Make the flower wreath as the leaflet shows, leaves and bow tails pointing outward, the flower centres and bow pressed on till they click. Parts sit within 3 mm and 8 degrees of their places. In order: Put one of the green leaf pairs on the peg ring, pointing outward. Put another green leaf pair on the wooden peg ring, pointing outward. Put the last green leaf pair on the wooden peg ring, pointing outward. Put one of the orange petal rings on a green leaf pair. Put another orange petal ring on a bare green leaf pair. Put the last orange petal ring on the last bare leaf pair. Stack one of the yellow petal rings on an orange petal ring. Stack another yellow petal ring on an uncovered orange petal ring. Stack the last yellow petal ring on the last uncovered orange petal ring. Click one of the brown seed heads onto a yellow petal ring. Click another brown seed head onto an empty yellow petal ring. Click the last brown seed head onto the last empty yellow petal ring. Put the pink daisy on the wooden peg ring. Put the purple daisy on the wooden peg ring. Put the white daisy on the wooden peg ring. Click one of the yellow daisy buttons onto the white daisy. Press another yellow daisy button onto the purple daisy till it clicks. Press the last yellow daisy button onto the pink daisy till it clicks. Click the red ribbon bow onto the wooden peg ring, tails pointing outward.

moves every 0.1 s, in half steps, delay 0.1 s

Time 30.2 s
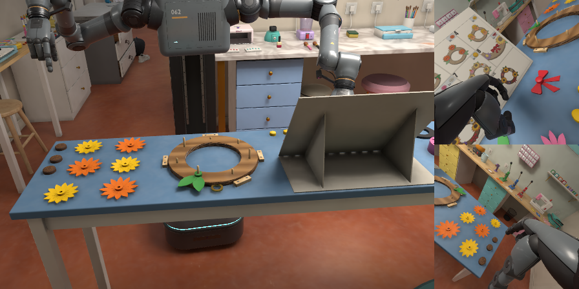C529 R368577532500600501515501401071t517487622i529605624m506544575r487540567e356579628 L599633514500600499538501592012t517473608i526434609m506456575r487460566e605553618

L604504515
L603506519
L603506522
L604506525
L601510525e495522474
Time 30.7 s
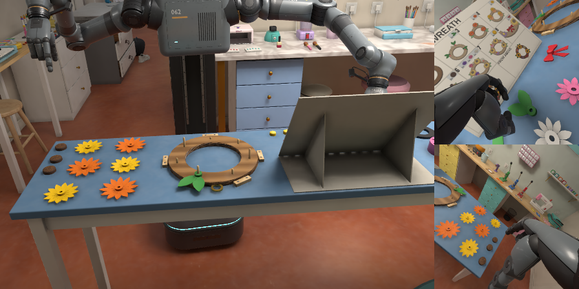C529 R368577532500600501515501401071t517487622i529605624m506544575r487540567e356579628 L625635519499600500539501592012t517473608i526434609m506456575r487460566e605557617

L589514524
L575516523
L550518517
L526516509
L510508503
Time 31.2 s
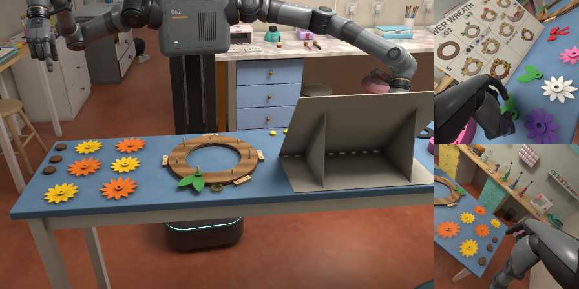C529 R368577532500600501515501401071t517487622i529605624m506544575r487540567e356579628 L645639525499600500539500592012t517473608i526434609m506456575r487460566e602565609

hold
L500500500
hold
L500502500
L500508500
L502516501
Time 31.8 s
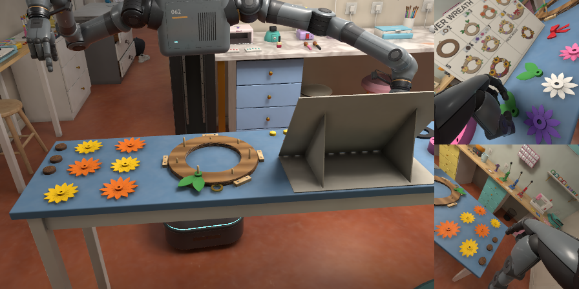C529 R368577532500600501515501401071t517487622i529605624m506544575r487540567e356579628 L645640525500600500539500592012t517473608i526434609m506456575r487460566e602565609

L502522501
L500524500
L500524500
L500520500
L500514500
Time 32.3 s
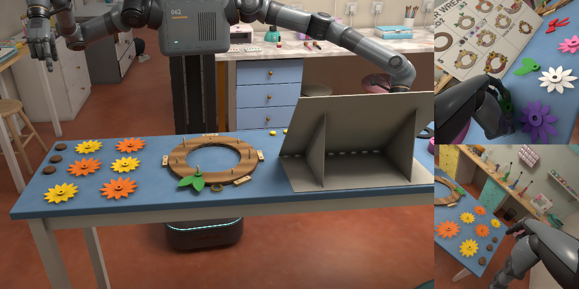C529 R368577532500600501515501401071t517487622i529605624m506544575r487540567e356579628 L646646525500600500539500592012t517473608i526434609m506456575r487460566e601569606

L500510500
hold
hold
Lt500497500i500503500
Lt500495500i499505500
Lt501500500
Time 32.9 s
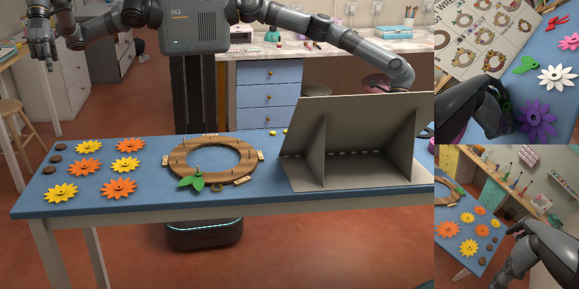C529 R368577532500600501515501401071t517487622i529605624m506544575r487540567e356579628 L645647525500600500539500592010t517473608i526436609m506456575r487460566e600570605

Lt500501500i499505500
Lt501498499i500502499
Lt501493498i500503498m500500497r500500497
Lt501490496i500505496
Lt501492497i500506497m500500497r500500497
Lt501492497i499507497m500500497r500500497
